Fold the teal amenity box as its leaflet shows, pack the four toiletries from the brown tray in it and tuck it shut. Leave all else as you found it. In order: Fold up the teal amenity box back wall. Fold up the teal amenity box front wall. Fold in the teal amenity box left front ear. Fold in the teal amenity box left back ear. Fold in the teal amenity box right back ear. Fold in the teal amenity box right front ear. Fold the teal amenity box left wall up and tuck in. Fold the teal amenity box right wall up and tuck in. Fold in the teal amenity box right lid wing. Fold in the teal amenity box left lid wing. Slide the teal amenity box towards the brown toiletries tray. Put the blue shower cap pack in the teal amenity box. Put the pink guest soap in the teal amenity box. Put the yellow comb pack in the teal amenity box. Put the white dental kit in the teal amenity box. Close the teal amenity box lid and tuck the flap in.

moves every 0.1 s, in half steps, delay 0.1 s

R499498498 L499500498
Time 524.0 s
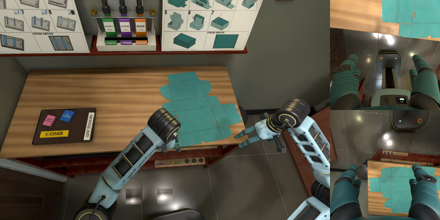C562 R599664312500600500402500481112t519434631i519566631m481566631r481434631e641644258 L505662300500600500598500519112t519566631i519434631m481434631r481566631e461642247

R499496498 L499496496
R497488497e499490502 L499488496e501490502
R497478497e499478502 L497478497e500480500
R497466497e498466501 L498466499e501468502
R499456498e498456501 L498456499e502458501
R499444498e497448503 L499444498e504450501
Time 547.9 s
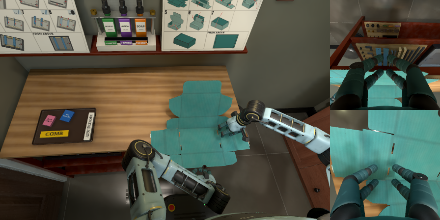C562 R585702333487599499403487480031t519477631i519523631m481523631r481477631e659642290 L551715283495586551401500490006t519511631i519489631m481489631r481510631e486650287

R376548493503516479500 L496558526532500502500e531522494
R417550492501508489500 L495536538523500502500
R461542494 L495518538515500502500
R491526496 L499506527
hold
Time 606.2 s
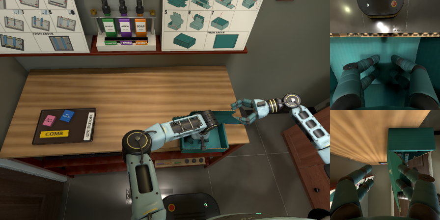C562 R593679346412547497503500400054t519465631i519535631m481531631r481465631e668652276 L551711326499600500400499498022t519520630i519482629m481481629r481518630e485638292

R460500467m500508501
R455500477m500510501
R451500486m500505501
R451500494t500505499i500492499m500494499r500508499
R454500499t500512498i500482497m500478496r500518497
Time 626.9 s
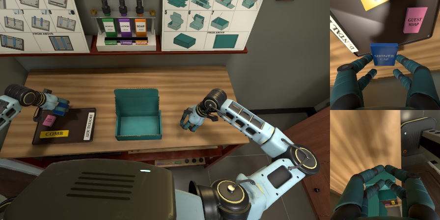C562 R535683335467594499492496400000t518491630i519507629m481507629r481493629e606631280 L386688358509593536403500525048t519530631i519467632m481473631r481527631e362626264

Rt500497502
Rt500498501
hold
Ri500501500
hold
L499498498
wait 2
L542492471500492500500
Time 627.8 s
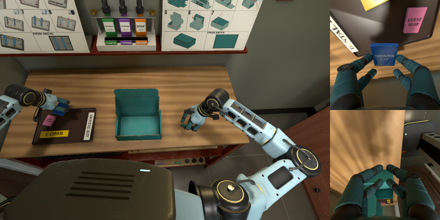C562 R535683335466594498497497400006t518489631i519511631m481511631r481489631e606630280 L386688358509593536403500525048t519531631i519467632m481473631r481527631e362626264

L586486443500486500500
L621482423500482500500
L630484421500480500500i500502500
L633488424500480500500e505500519
L634490428500480500500
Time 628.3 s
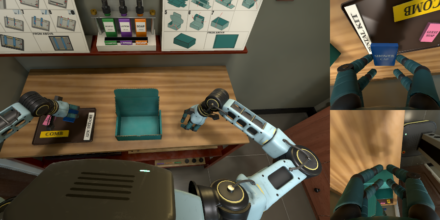C562 R535683334466594498497497400006t518489631i519511631m481511631r481489631e606630280 L404686346505593537401499515048t519531631i519467632m481473631r481528631e361626261

L637492431499480498500
L638494433499480498500
L643496444499480498500
L645496460499482498500
L648498480500488500500e603534626
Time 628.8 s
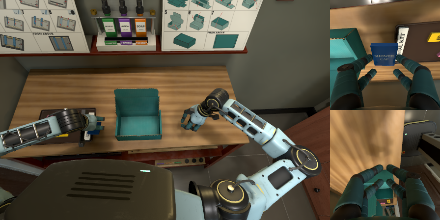C562 R535683335466594498497497400006t518489631i519511631m481511631r481489631e606631280 L434685332499593538400499499048t519531631i519467632m481473631r481528631e367629275

L650498496e618526620
L649498509e627520606
L644502521e630516586
L625516550
L596532576
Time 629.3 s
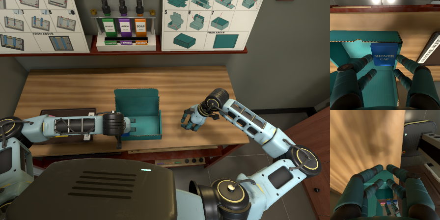C562 R535683335466594498497497400006t518489631i519511631m481511631r481489631e606630280 L470685332496593537400499494048t519531631i519467632m481473631r481528631e399636303

L557548568
L523558540
L504562515
L498564509
L498566507
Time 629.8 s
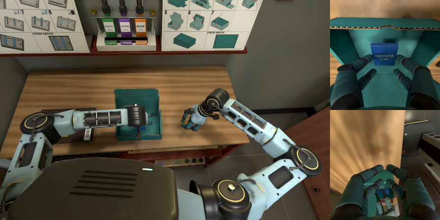C562 R535683335466594498497497400006t518489631i519511631m481511631r481489631e606630280 L480695343496593537400499494048t519531631i519467632m481473631r481528631e408640305

L498562507
L497550503
L496534501
hold
L498506499
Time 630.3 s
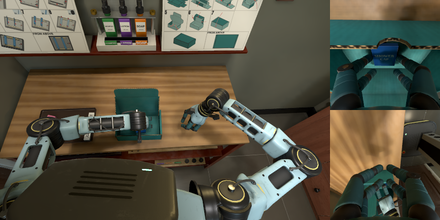C562 R535683335466594498497497400006t518489631i519511631m481511631r481489631e606630279 L480707344497593537400499494048t519531631i519467632m481473631r481528631e409645304

hold
hold
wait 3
L495500497
hold
hold
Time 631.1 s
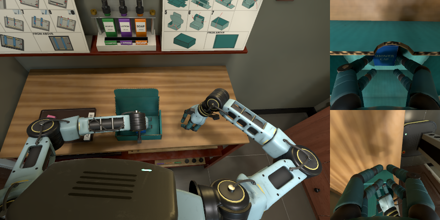C562 R535683335466594498497497400006t518489631i519511631m481511631r481489631e606630280 L480708344497593538400499494048t519531631i519467632m481473631r481528631e409646304

hold
Li500501500
Lt500499500
Lt500501500i500499500m500499500r500501500
Lt500504500i500497500m500496500r500504500
Lt500506500i500494500m500494500r500506500
Lt500507500i500492500m500490500r500510500
Lt500504500i500494500
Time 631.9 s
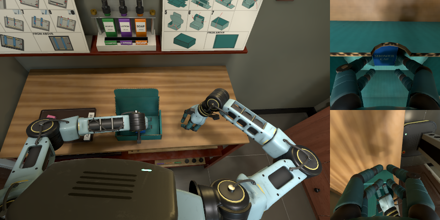C562 R535683335466594498497497400006t518489631i519511631m481511631r481489631e606630280 L480708344497593538400499494056t519535631i519463632m481469631r481532631e408646303

Li500499500m500495500r500505500
L499494498i500502500
L499476498
L499452496t500496499i500504499m500503500r500497500
L496410485i500504499e487460512
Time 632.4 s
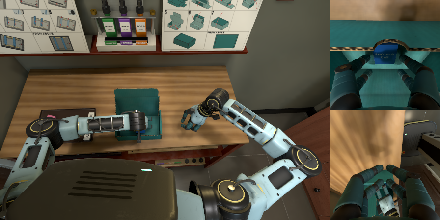C562 R535683335466594498497497400006t518489631i519511631m481511631r481489631e606630280 L480706344497593538400499494061t519538631i519461632m481463631r481538631e408645304

L490380470t500499500i500500499m500501500r500499500e478448512
L462388440t500494500i500510499m500511499r500489499
L425420418t500499500i500501500m500501500r500499500
L384458427t500493499i500511499m500510499r500490499
L355482451t500502500i500498500m500497500r500503500
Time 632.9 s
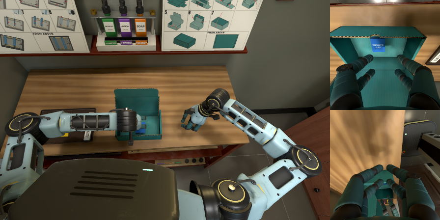C562 R536683335466594498497497400006t518489631i519511631m481511631r481489631e606630279 L472685334498592538400500495049t519532631i519467631m481469631r481531631e399637303

L341496475
L337500486498500501500
L336506497498504501500
L336510503499510502500
L338516513499512502500
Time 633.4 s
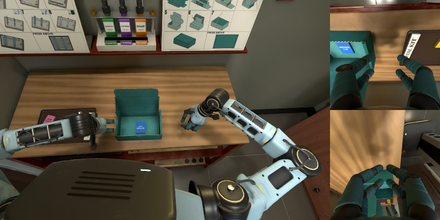C562 R535683335466594498497497400006t518489631i519511631m481511631r481489631e606630279 L437685330499593538400501496052t519534631i519466631m481467631r481533631e370632280

L341518523501514502500
L341520531500514500500
L342520535501514502500
L343520539501514502500
L344520544501514502500
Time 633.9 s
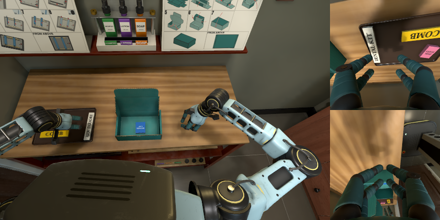C562 R535683335466594498497497400006t518489631i519511631m481511631r481489631e606631280 L401689336503593537400500508052t519534631i519466631m481467631r481534631e359624254

L348520552502514501500
L353520557502514501500
L379516550502512501500
L409512540501510502500e505506534
L448506524
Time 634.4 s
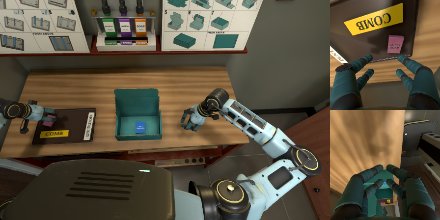C562 R535683335466594498497497400006t518489631i519511631m481511631r481489631e606630280 L368694348508593537402501519052t519534631i519466631m481467631r481534631e359624254

hold
hold
hold
hold
hold
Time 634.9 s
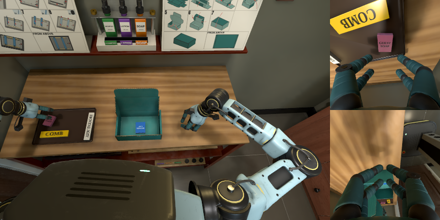C562 R535683335466594498497497400006t518489631i519511631m481511631r481489631e606630280 L365695350507593537402500520052t519534631i519466631m481467631r481534631e359624255

L504500499
hold
L504498499
L504498499
hold
hold
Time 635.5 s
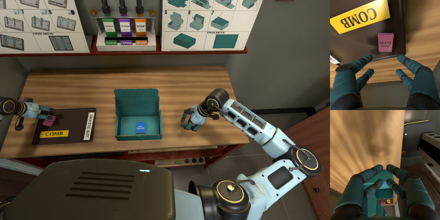C562 R535683335466594498497497400006t518489631i519511631m481511631r481489631e606630280 L366695350507593537402500520052t519534631i519466631m481467631r481534631e359624256

hold
L499526498
L499552498500502500500
L499564498
L501558498
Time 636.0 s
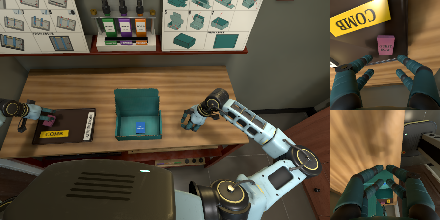C562 R535683335466594498497497400006t518489631i519511631m481511631r481489631e606630280 L366700350508593537402500520052t519534631i519466631m481467631r481534631e359625257

L501544498
L501532498
L499518498
hold
L501504498
